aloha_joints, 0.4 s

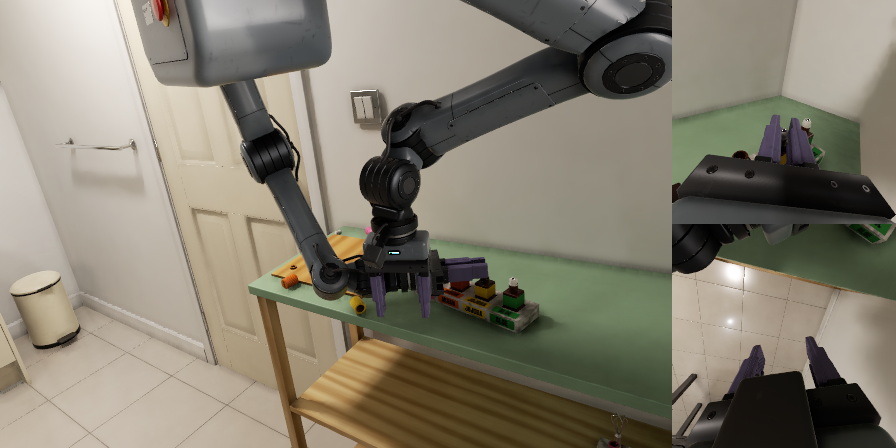R joints 61 23 -124 124 -65 -47 144, 150 -120 123, 0 0 -100, 71 -71 0, 60. L joints 14 8 -101 52 65 9 -132, 370 -67 91, 82 -57 0, -57 -82 0, 14. Torso joints 657. Base. Camera -231 -683 538, 42 83 -36, 86 -50 -14
[0.242, 0.131, -1.769, 0.907, 1.140, 0.164, -2.299, 0.15, 1.059, 0.408, -2.163, 2.171, -1.139, -0.827, 2.507, 0.64, 0.657, 0.000, 0.000, 0.000]

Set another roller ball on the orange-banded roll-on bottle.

[0.242, 0.131, -1.769, 0.906, 1.138, 0.162, -2.300, 0.28, 1.059, 0.408, -2.163, 2.171, -1.139, -0.827, 2.507, 0.64, 0.657, 0.000, 0.000, 0.000]
